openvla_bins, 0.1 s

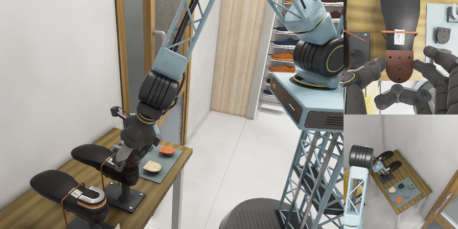R -138 136 771, -38 71 60, 44 -43 79, 49, tips 0 -40 176, 30 51 178, 0 33 179, -30 -25 119. Camera 648, 3 -89 -45

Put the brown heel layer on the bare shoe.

128 129 129 129 128 128 57 128 128 128 128 128 128 128 128 128 128 128 128
